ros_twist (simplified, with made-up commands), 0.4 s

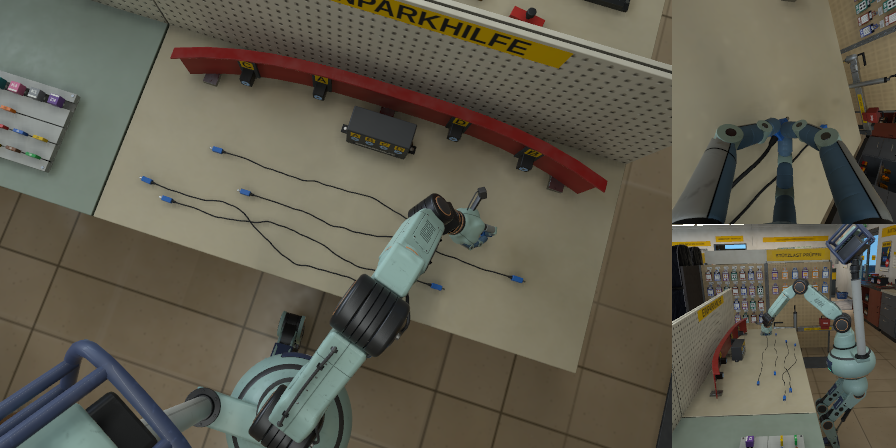R 519 -341 55, 14 -71 -69, -79 -50 35, 5, tips 0 -13 146, 4 2 144, -12 8 146. Base. Camera 275 -9 1193, 13 4 -99, 30 -95 0

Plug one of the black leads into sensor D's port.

twist: {linear: {x: 0.061, y: 0.080, z: 0.034}, angular: {x: -0.15, y: -0.06, z: 0.67}}
gripper: {position: 0.000}
thumb: {thumb_x: 0.000, thumb_y: 0.000, thumb_z: 0.000}
index: {index_x: 0.000, index_y: 0.000, index_z: 0.000}
middle: {middle_x: 0.001, middle_y: -0.003, middle_z: -0.001}
cmd_vel: {linear: {x: 0.000, y: 0.000}, angular: {z: 0.000}}
